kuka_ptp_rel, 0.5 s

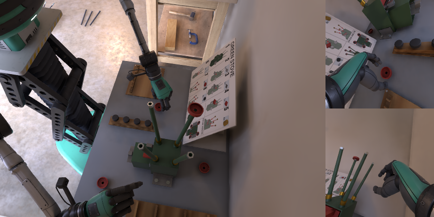R joints -4 12 32 67 130 -75 -103, 430 -360 273, 75 58 -30, 38 -2 92, 20, tips 15 23 124, 15 71 125, 7 43 74, -10 40 66, -21 39 60. L joints 42 27 -92 67 38 -19 21, 427 53 45, 0 1 -100, -70 71 1, 60, tips 15 -9 124, 23 -84 126, 6 -84 125, -10 -40 66, -21 -39 60. Torso joints 446. Base. Camera 511 -445 883, -7 49 -87, 99 17 2

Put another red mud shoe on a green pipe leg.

R: PTP_REL {A1 -0.02, A2 -0.02, A3 0.00, A4 0.05, A5 -0.01, A6 0.02, A7 0.01}
R: GRIP(19.8)
L: PTP_REL {A1 -1.05, A2 -3.38, A3 -1.29, A4 -6.35, A5 1.50, A6 3.95, A7 -1.37}
L: GRIP(59.8)
